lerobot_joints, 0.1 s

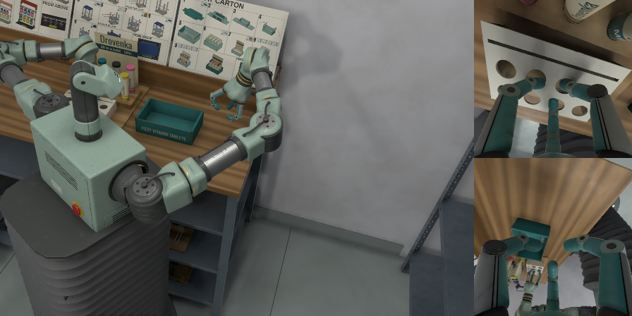R joints 103 16 -87 70 -99 111 7, 535 -6 190, -17 30 -94, -96 -26 9, 37, tips 0 -27 132, 23 13 133, -23 13 133. L joints 96 93 -94 126 -128 118 -19, 291 463 53, -7 2 -100, 98 -21 -7, 28, tips 0 20 146, 21 -11 147, -20 -11 147. Torso joints 316. Base. Camera -488 -899 1232, 58 46 -68, 69 -72 11
{"right_j1.pos": 102.7, "right_j2.pos": 15.7, "right_j3.pos": -87.0, "right_j4.pos": 70.0, "right_j5.pos": -98.7, "right_j6.pos": 110.7, "right_j7.pos": 6.8, "right_grip.pos": 26, "right_thumb_x.pos": 0.0, "right_thumb_y.pos": -27.0, "right_thumb_z.pos": 132.5, "right_index_x.pos": 23.0, "right_index_y.pos": 13.2, "right_index_z.pos": 132.8, "right_middle_x.pos": -23.3, "right_middle_y.pos": 13.0, "right_middle_z.pos": 132.6, "left_j1.pos": 96.1, "left_j2.pos": 92.6, "left_j3.pos": -93.7, "left_j4.pos": 125.7, "left_j5.pos": -127.7, "left_j6.pos": 118.0, "left_j7.pos": -18.7, "left_grip.pos": 20, "left_thumb_x.pos": 0.0, "left_thumb_y.pos": 20.3, "left_thumb_z.pos": 146.0, "left_index_x.pos": 20.6, "left_index_y.pos": -10.6, "left_index_z.pos": 147.0, "left_middle_x.pos": -20.1, "left_middle_y.pos": -10.6, "left_middle_z.pos": 146.6, "t1.pos": 316.4, "forward.pos": 0.0, "left.pos": 0.0, "turn_left.pos": 0.0}

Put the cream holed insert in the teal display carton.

{"right_j1.pos": 102.7, "right_j2.pos": 15.7, "right_j3.pos": -87.0, "right_j4.pos": 70.0, "right_j5.pos": -98.7, "right_j6.pos": 110.7, "right_j7.pos": 6.8, "right_grip.pos": 27, "right_thumb_x.pos": 0.0, "right_thumb_y.pos": -26.7, "right_thumb_z.pos": 133.1, "right_index_x.pos": 22.8, "right_index_y.pos": 13.0, "right_index_z.pos": 132.7, "right_middle_x.pos": -24.1, "right_middle_y.pos": 13.2, "right_middle_z.pos": 133.3, "left_j1.pos": 96.0, "left_j2.pos": 92.6, "left_j3.pos": -93.8, "left_j4.pos": 125.7, "left_j5.pos": -127.7, "left_j6.pos": 117.8, "left_j7.pos": -18.5, "left_grip.pos": 5, "left_thumb_x.pos": 0.0, "left_thumb_y.pos": 13.8, "left_thumb_z.pos": 143.4, "left_index_x.pos": 9.0, "left_index_y.pos": -5.3, "left_index_z.pos": 141.2, "left_middle_x.pos": -9.1, "left_middle_y.pos": -5.0, "left_middle_z.pos": 141.6, "t1.pos": 316.4, "forward.pos": 0.0, "left.pos": 0.2, "turn_left.pos": 0.0}
